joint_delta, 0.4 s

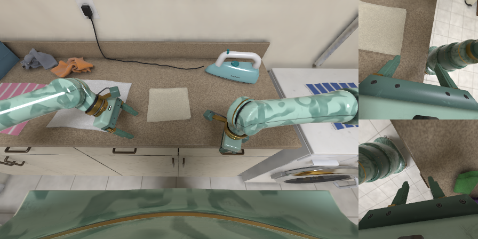R joints 76 45 -102 133 88 -99 49, 310 -162 976, 10 -2 -99, 95 -29 10, 50. L joints 54 62 -72 116 109 -66 -29, 373 177 997, 0 -57 -82, -100 1 -1, 89. Torso joints 438. Base. Head 0 58. Camera 105 0 1460, 53 0 -85, 0 -100 0

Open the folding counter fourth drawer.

R411564439567269490480495 B500500500
